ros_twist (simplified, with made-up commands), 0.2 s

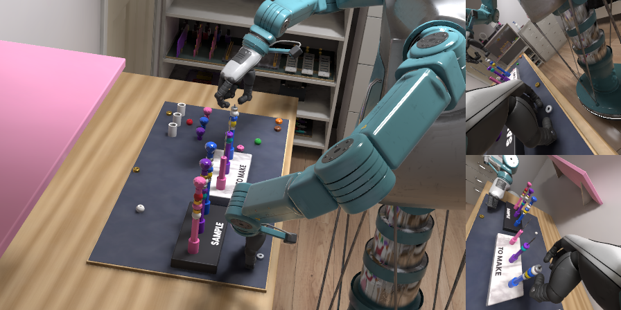R 424 -109 163, 3 3 -100, 65 76 4, 16, tips 17 25 106, 17 69 107, 6 43 74. L 324 239 6, 0 -4 -100, 4 100 -4, 14, tips 18 -27 107, 17 -68 108, 7 -44 74. Base. Camera 305 1497 939, 6 -87 -49, -99 -12 10

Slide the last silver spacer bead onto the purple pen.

right_twist: {linear: {x: 0.000, y: 0.000, z: 0.000}, angular: {x: 0.00, y: 0.00, z: 0.00}}
right_gripper: {position: 0.016}
right_thumb: {thumb_x: 0.000, thumb_y: 0.000, thumb_z: 0.000}
right_index: {index_x: 0.000, index_y: 0.000, index_z: 0.000}
right_middle: {middle_x: 0.000, middle_y: 0.000, middle_z: 0.000}
left_twist: {linear: {x: 0.001, y: 0.000, z: 0.006}, angular: {x: 0.00, y: 0.00, z: 0.02}}
left_gripper: {position: 0.015}
left_thumb: {thumb_x: 0.000, thumb_y: 0.000, thumb_z: 0.000}
left_index: {index_x: 0.000, index_y: 0.000, index_z: 0.000}
left_middle: {middle_x: 0.000, middle_y: 0.000, middle_z: 0.000}
cmd_vel: {linear: {x: 0.000, y: 0.000}, angular: {z: 0.00}}
